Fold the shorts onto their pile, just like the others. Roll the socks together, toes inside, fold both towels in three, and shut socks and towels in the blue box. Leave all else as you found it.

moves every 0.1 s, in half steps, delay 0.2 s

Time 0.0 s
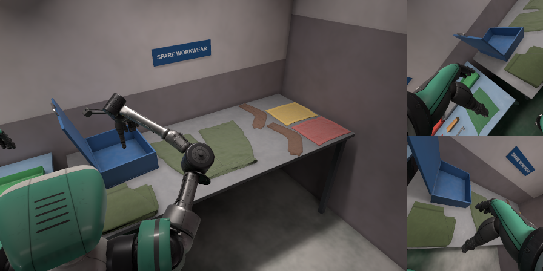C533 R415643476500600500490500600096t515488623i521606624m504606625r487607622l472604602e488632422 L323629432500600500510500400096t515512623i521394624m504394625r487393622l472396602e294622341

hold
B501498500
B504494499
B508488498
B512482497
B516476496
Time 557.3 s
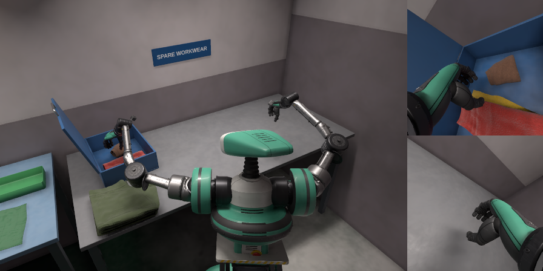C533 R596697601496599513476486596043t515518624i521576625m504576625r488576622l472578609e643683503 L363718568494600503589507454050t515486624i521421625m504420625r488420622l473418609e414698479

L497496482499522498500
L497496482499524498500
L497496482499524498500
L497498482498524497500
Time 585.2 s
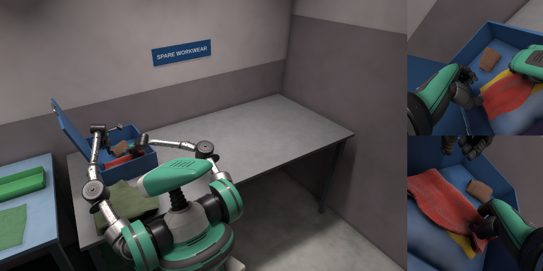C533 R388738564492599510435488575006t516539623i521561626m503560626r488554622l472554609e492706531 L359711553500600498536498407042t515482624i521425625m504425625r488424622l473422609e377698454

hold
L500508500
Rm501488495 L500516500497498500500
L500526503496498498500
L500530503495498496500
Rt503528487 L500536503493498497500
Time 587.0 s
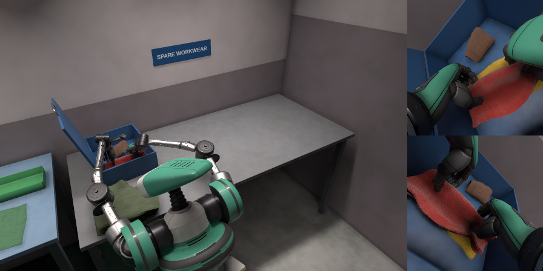C533 R388738564492599510435488575006t515539623i520561627m503559627r487553622l472552609e492706531 L359735554507599485541483410042t515482624i521425625m504425625r488424622l473422609e379707459

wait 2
L502502499
L500504497
L499508498497500500500
L499508498
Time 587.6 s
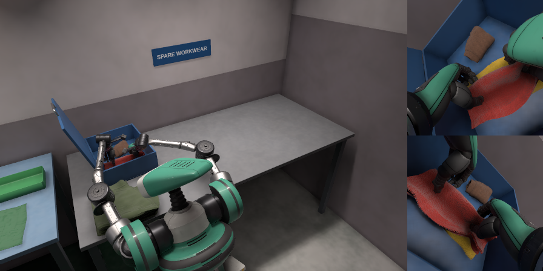C533 R388738564492599510435488575006t516539623i520561627m503559627r487553622l472552609e492706531 L360736554507598484541483410042t515482624i521425625m504425625r488424622l473422609e378707459

L502510499497502500500
L502510499497500500500
L502510499
L502510499497500500500
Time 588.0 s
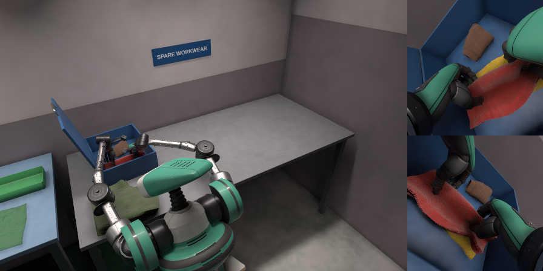C533 R388738564492599510435488575006t516539623i520561627m503559627r487553622l472552609e492706531 L360738553508598482540481410042t515482624i521425625m504425625r488424622l473422609e379708460

L499508498
L500506500m500499500
L500504500r500501499
hold
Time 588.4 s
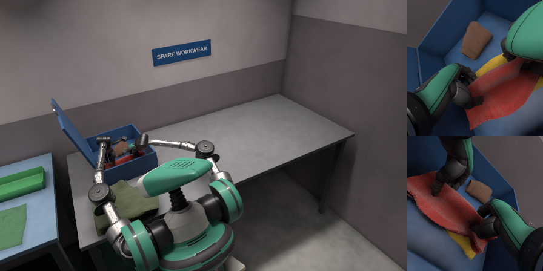C533 R388738564492599510435488575006t516539623i520561627m503559627r487553622l472552609e492706531 L360739553508598481540480411042t515481624i521425625m504425625r488424622l473422609e379708460

hold
L502504499496500498500
L500506497495500496500
L500506500494500495500r500500501
L498506501493500497500t500501500
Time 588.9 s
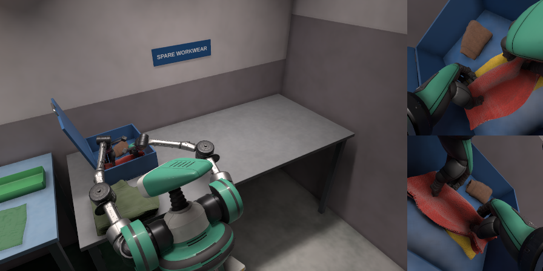C533 R388738564492599510435488575006t516539623i520561627m503559627r487553622l472552609e492706531 L360739553509597479540478411042t515481624i521425625m504424625r488424621l473422609e381708461

L500506500494500499500m500500501
Lt499501501
hold
hold
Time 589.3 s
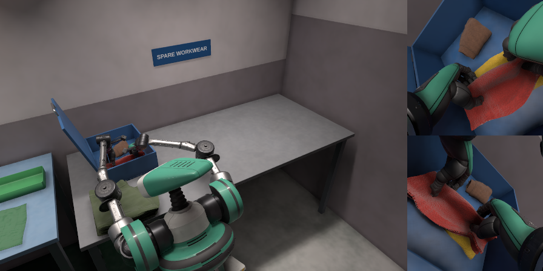C533 R388738564492599510435487575006t516539623i520561627m503559627r487553622l472552609e492706531 L360739553511597477539474412042t515482625i521425625m504425626r488424622l473422609e385707464

hold
Lt500499500m500501500r500501500
L500504497497500500500t500494500i500504501m500506500r500505500l500505500
L503504493496500498500i500504500r500506500
L501504492493500497500t500494500i500505500m500506500r500506500l500504500
L501504492493500497500t500493500i500506500m500506500r500506500l500505500
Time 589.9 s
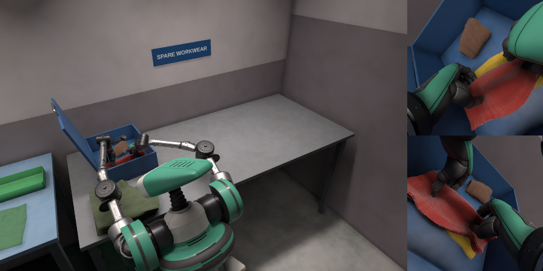C533 R388738564492599510435488575006t516539623i520561627m503559627r487553622l472552609e492706531 L360739553511596476539474412037t515479625i521427626m504428626r488427622l472425609e385707464

L501504492493500497500t500493499m500506499r500506500l500505500
L501504492t500493499i500506500m500506499r500506500l500505500
L503502493t500493499i500507499m500506499r500506500l500505500
L501502492501500502500i500507500m500505500r500506500l500505500
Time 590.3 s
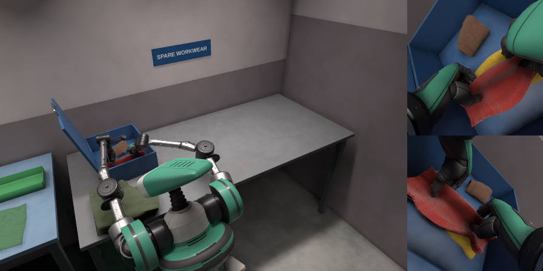C533 R388738564492599510435488575006t515539623i520561627m503559627r487553622l472552609e492706531 L361739551513595472539470413025t515473625i521433626m504434625r488436622l472432609e387707465

L503502493504500502500t500494500i500506500m500505500r500506500l500506500
L501502492508500504500t501499500i500506500m500506500r500506500l500506500
L500500493511500505500i500508499m500507499r500506499l500506500e449506460
L500500493513500505500i500509499m500508499r500506499l500506500
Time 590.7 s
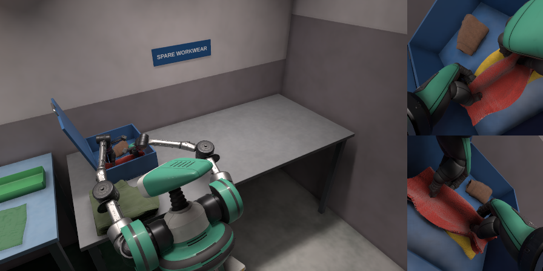C533 R388738564492599510435488575006t515539623i520561627m503559627r487553622l472552609e492706531 L361739550511596475539473412019t515472625i521438626m504438626r488443622l472439609e380708460

L501502494t500497499i500509499m500507499r500506500l500506500
Li500509499m500507499r500505500l501506500
Li500509498m500508499r500505500l501506500
Lt500495499i500506498m500508499l500505500
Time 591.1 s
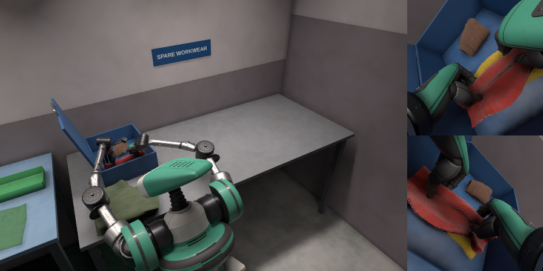C533 R388738564492599510435488575006t515539623i520561627m503559626r487553622l472552609e492706531 L361739549509598481540479411017t515476625i521444627m504444627r487449622l472446610e374709455

Li499503499m500508499
Lt501483497i499508497m501504497
Lt500492499i500505499m501504498
L500502500t501486497i499506498m501507497
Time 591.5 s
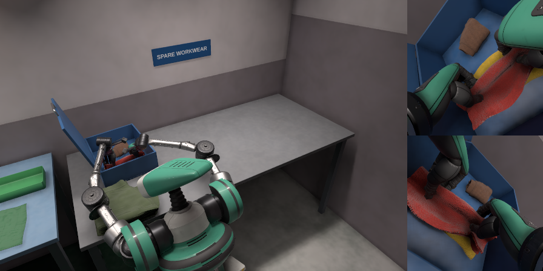C533 R388738564492599510435488575006t515539623i520561627m503559626r487553622l472552609e492706531 L361739549509598480540479411016t515478625i521446626m503448628r487452622l472451610e374709455

Lt502474493i498512495m501511496
Lt501480496i499509497m501506497
Lt503469491i499515494m501508495
Lt504459484i498521491m501511493
